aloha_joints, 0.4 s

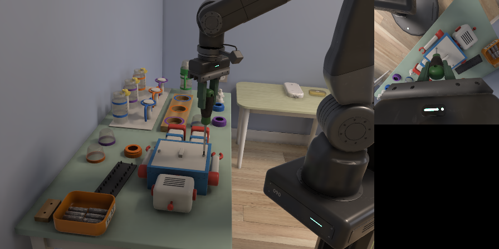R joints 39 13 105 0 61 40, 286 -265 250, 0 0 -100, 98 20 0, 31. Torso joints 430. Base. Camera 776 386 585, -49 -75 -45, -85 53 4
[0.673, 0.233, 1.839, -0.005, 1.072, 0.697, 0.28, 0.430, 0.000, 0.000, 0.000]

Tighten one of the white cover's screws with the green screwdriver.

[0.681, 0.238, 1.852, 0.001, 1.056, 1.646, 0.19, 0.429, 0.000, 0.000, 0.000]
